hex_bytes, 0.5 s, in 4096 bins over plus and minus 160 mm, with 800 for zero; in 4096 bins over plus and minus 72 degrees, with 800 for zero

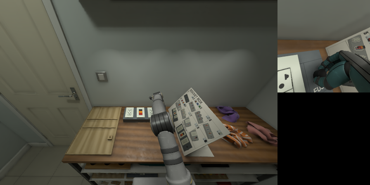R 193 611 589, -16 98 -9, 84 18 51, 17, tips 14 24 104, 20 54 105, 5 55 105. Base. Camera 677, 0 57 82, 100 0 0

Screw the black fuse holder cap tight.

7F38028007F988DB4CF887F280B7FC800800800800800800800800800
